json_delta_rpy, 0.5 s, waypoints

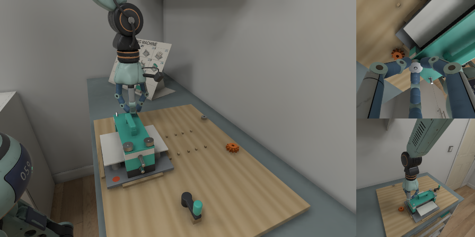R 404 35 970, -1 -1 -100, -95 -32 1, 19, tips 0 -17 147, 15 9 146, -16 8 147. Base. Camera 308 -504 1237, 37 79 -49, 91 -41 3

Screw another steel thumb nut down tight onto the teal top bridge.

{"arm": {"position": {"x": -0.7, "y": 0.4, "z": 0.7}, "rotation": {"roll": 0.8, "pitch": 0.0, "yaw": 41.9}, "grip": 0.23, "thumb": {"thumb_x": 0.0, "thumb_y": -8.1, "thumb_z": -0.7}, "index": {"index_x": 5.3, "index_y": 2.8, "index_z": 0.0}, "middle": {"middle_x": -5.3, "middle_y": 3.8, "middle_z": -0.8}}, "base": {"forward": -0.2, "left": -0.2, "turn_left": 0.0}}
